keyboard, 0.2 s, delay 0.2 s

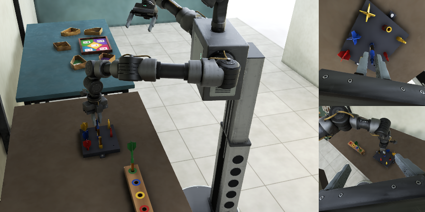R -89 542 1551, -32 61 -73, -91 1 41, 110. L -288 951 1332, 0 100 0, 80 0 60, 19. Base. Camera 1077, 1 54 84, 100 -2 0

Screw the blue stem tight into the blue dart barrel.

L> s1 x19
